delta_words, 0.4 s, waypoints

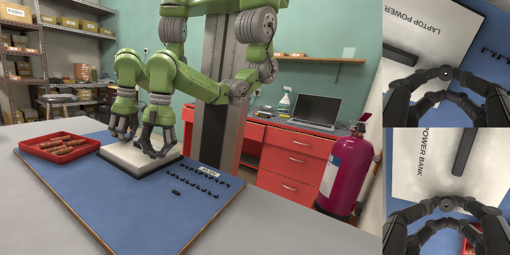R -220 251 659, -8 100 3, -34 0 -94, 12, tips 18 -14 145, 18 14 145, -18 5 141, -18 -4 140. L -84 251 540, -2 100 -8, 96 0 -27, 16, tips 19 15 145, 18 -17 146, -18 -4 141, -18 5 141. Base. Camera 314, 2 28 96, 100 -9 0

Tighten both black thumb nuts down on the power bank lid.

R left 5 away 1 ccw 2 close 12t500502499i500497499m500504499r500496499 L left 1 ccw 3 close 14t500498499i500504499m500496499r500504498 B500500500
